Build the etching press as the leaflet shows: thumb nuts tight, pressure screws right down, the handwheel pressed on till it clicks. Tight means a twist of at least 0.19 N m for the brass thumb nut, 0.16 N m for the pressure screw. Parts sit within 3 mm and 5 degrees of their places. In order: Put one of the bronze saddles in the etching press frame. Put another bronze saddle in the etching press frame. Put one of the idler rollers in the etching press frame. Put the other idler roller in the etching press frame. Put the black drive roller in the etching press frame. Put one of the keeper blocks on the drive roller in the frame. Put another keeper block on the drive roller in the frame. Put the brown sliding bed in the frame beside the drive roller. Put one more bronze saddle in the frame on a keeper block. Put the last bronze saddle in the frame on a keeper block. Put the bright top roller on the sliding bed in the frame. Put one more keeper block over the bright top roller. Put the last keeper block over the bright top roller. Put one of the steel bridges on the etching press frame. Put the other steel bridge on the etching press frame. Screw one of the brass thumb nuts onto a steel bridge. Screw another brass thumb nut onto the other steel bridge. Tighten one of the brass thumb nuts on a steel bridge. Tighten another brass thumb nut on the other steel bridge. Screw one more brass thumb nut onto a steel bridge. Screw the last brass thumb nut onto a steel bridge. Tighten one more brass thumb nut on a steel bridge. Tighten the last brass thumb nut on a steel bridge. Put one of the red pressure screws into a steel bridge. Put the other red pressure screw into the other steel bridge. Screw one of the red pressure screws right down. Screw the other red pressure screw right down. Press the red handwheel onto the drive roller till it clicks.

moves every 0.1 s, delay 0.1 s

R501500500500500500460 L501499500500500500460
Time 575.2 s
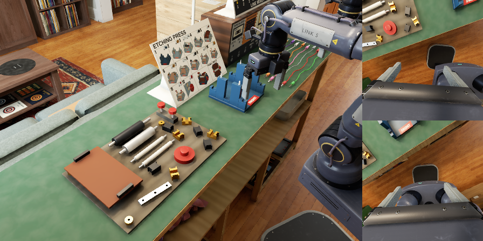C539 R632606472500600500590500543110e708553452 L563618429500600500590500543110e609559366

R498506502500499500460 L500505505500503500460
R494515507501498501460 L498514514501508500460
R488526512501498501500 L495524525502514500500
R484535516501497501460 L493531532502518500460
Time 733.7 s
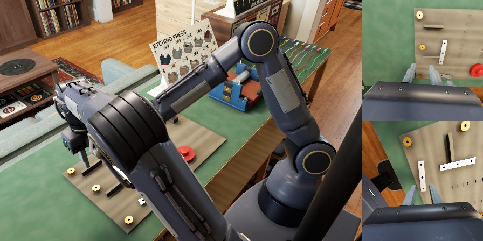C539 R482673389500600500438500579034e544570409 L440650388500600500570500571034e482566327

R500524498
R501513499
hold
hold
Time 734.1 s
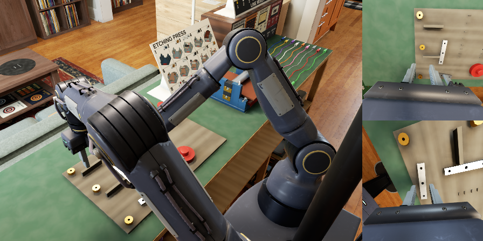C539 R482680388500600500438500579034e540573409 L440650388500600500570500571034e482566327

hold
hold
hold
R500499499
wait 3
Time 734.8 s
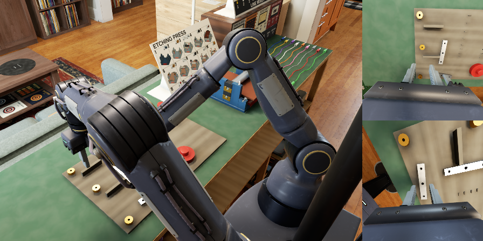C539 R482680388500600500438500579034e540573409 L440650388500600500570500571034e482566327

R501506500500500500496
R501513500
R501516500
R501513499500500500506
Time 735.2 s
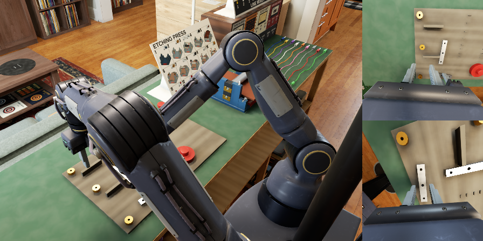C539 R482685388500600500438500579034e537575408 L440650388500600500570500571034e482566327

R501511499
R501510500
R501506501
R501502500
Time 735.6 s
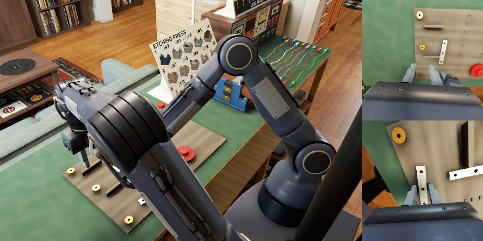C539 R482689388500600500438500578030e535576408 L440650388500600500570500571034e482566327

hold
R502499500500500500470
hold
R501499500
hold
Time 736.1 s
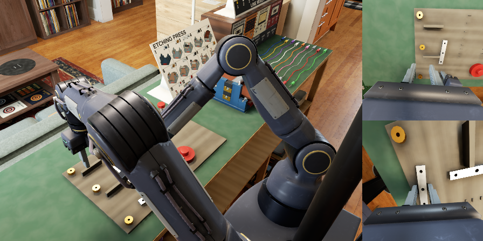C539 R482689388500600500438500579020e535576408 L440650388500600500570500571034e482566327

hold
hold
R501489500
R501477500
R501466499
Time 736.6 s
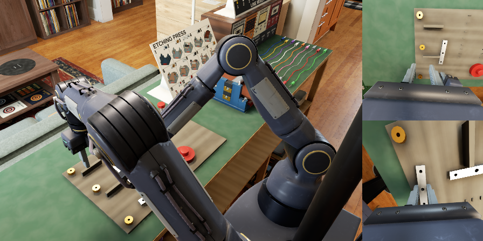C539 R482686388500600500438500579020e538574408 L440650388500600500570500571034e482566327

R502461500500501500500
R505458505500508500500
R509460510500517500500 L502500501500500500490
R514467515500526500500 L507506506
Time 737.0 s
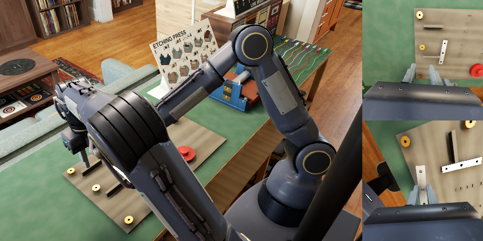C539 R483670389500600500445500583020e547567409 L440650388500600500570500571034e482566327

R518477519500533500500 L513513513
R519482521500535500500 L518521521
R518483521500535500500 L522526525
R518483521500535500500 L524528526
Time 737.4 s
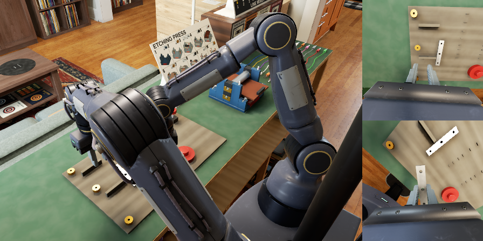C539 R490660398500600500490500599020e558562408 L445657395500600500570500571024e482569334

R518483520500536500500 L523529526500499500500
R519483520500535500500 L519532521
R518483519500534500500 L515535516
R515485517500529500500 L509533509
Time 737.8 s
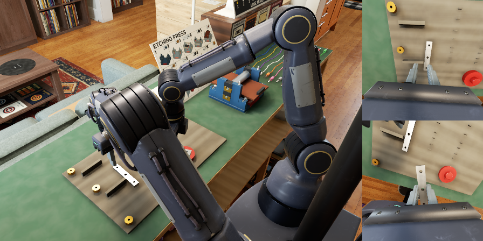C539 R497653407500600500542500591020e569558408 L454671405500600499569500572024e482574345

R511490511500521499500 L504524504
R506494505500511499500 L501512500
L501503499
R501499500
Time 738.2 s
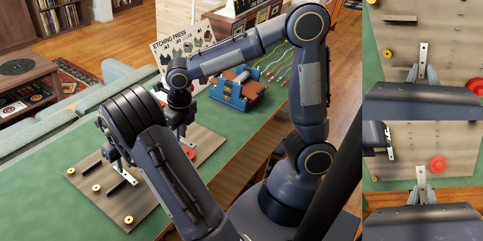C539 R501650411501600500564500577020e572557408 L455680407500600500569500572024e481577348

hold
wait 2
L500499499
R501499498
L500499499
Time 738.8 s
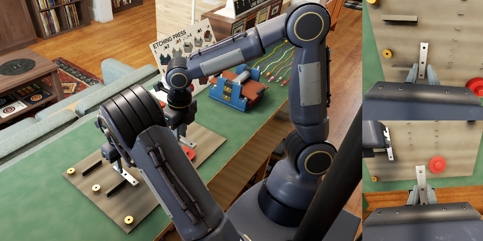C539 R501650411501600500563500577020e572557408 L455680407500600500569500572024e481577347

hold
hold
L501507499
L501514499
L501515500500499500500
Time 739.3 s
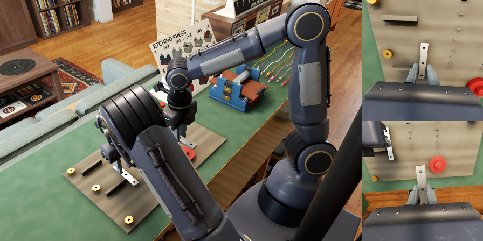C539 R501650411501600500563500577020e572557408 L455682407500600500569500572024e480578348

L501513500
L501512499
L501511499
L501506499
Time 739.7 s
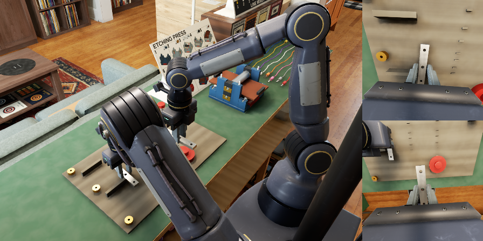C539 R501650411501600500563500577020e572557408 L455688407500600500569500573024e479580351

hold
hold
L501499500500500501476
hold
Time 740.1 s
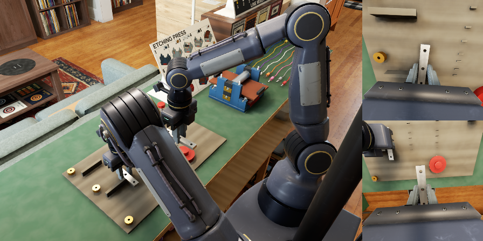C539 R501650411501600500563500577020e572557408 L455689407500600500569500573024e479580351

hold
hold
hold
hold
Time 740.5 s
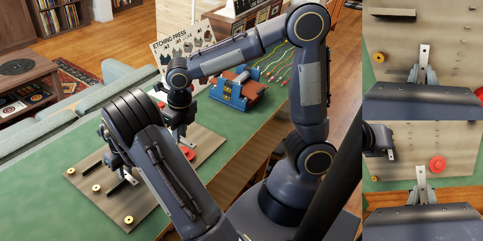C539 R501650411501600500563500577020e572557408 L456689407500600500569500573019e479580351

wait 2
R504499514 L500488499
R508499530 L500476499
R511499543500501501500 L501465500
R513499550 L502460500
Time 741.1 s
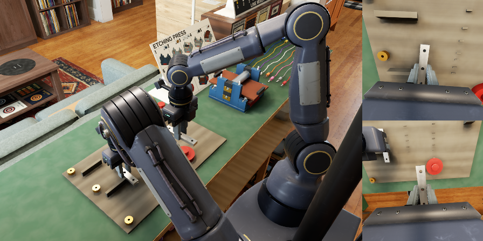C539 R503650419500600500563500577020e574557411 L455683407500600500569500573019e481577348

R513499553 L503455501
R513498553 L506452504
R513499554 L516456510500499500500
R512499552 L527464517500498500500
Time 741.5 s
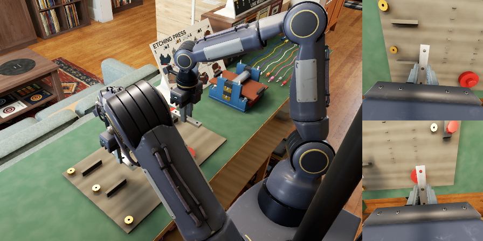C539 R508650442500600499564501577020e575559417 L457664408500600500569500573019e486570343

R511499544 L535474523500498500500
R508499531 L538482525500498500500
R505499517 L541485527500497500500
L539487525
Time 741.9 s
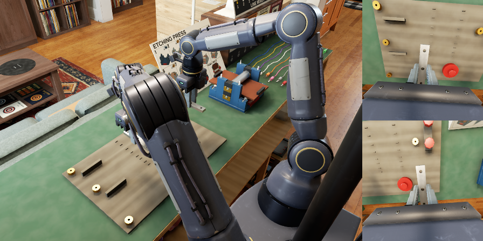C539 R512650459500600500564501577020e574562421 L472654418500600500566501575019e494569348

L533489521501498500500
R500498498 L525492515
L513495507500499499500
hold
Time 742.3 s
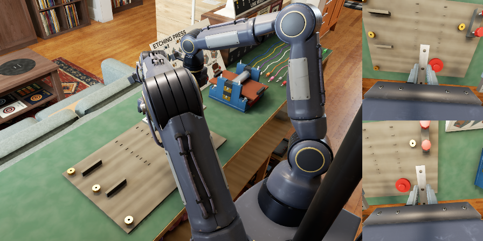C539 R512650460500600500564500577020e574562421 L485650427499600500564500577019e499570353

L500499499
hold
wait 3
R499498498 L499499498
hold
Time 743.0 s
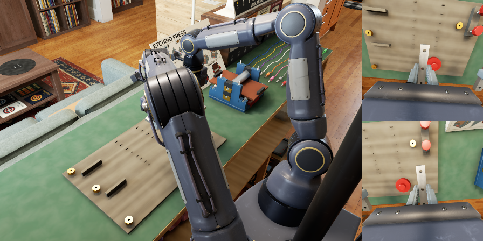C539 R512650460500600500564500577020e574562421 L485650427500600500564500577019e498570353

R500499498
hold
hold
B500498500
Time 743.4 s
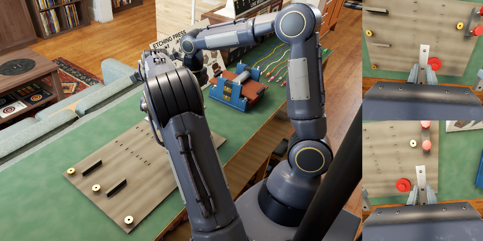C539 R512650460500600500564500577020e574562421 L485650427500600500564500577019e498570353

B500492500
B500483500
B501474500
R502499501 B501464500
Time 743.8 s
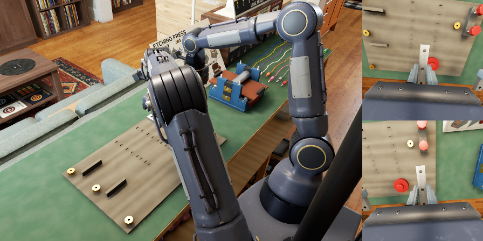C539 R516650464500600500564500577020e578562426 L489650432500600500564500577019e503570358

B501457500
B501450501
B501443501
B501438500
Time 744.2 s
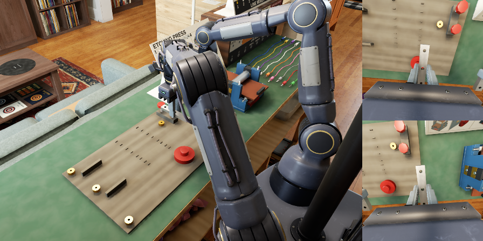C539 R529650481500600500564500577020e591562442 L502650448500600500564500577019e516570374

B501434500
B501431501
B501430501
B501430500
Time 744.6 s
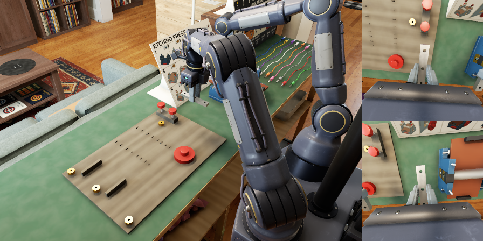C539 R547650504500600500564500577020e609562465 L520650471500600500564500577019e534570397

B501431500
B501433500
B501435500
B501440500
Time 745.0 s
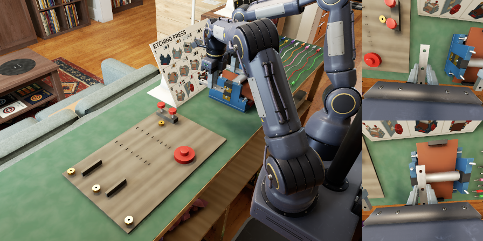C539 R566650526500600500564500577020e627562487 L538650494500600500564500577019e552570419

B501445500
B501452500
B501460501
B500468501
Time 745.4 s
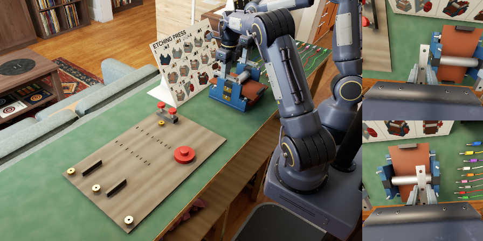C539 R579650543500600500564501577020e640562504 L552650510500600499564500577019e565570435

B500477500
B500486500
hold
hold
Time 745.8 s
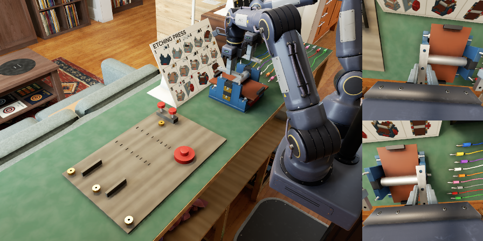C539 R583650548500600500563500577020e645562509 L556650515500600500563500577019e570570441

hold
hold
hold
hold
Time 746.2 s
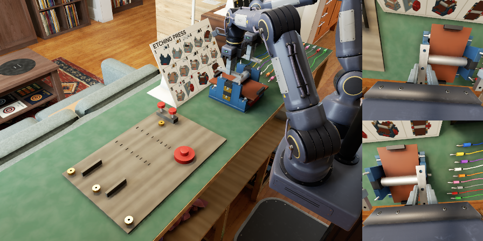C539 R583650548500600500564500577020e645562509 L556650515500600500563500577019e570570441

hold
R502507500 L502507499
R504515501500501499500 L505515500
R504511501 L504511501500501500500
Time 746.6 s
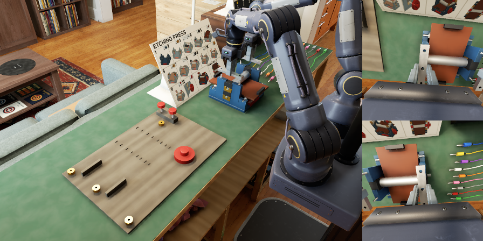C539 R583653548500600500564500577020e644562510 L557653515500600500564500577019e570571442

R502502499 L501503500
hold
hold
hold
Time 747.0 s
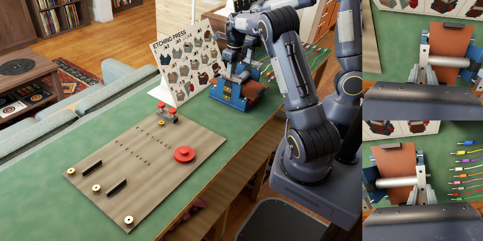C539 R584654548501600500564500577020e644562510 L557654516500600500564500577019e570571442

R500500499 L501500498
R500502499 L502501498
R500503498 L501502499
R500504498 L500503499
L500502499
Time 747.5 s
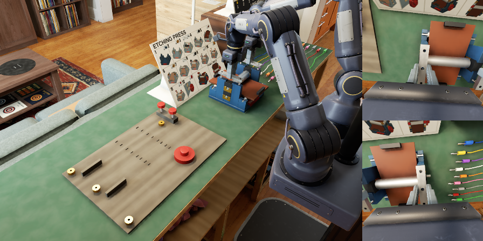C539 R584656548501600500564500577020e643563510 L557656516500600500564500577019e569571442

hold
hold
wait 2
R501506499 L500506498
R501512499 L500512498
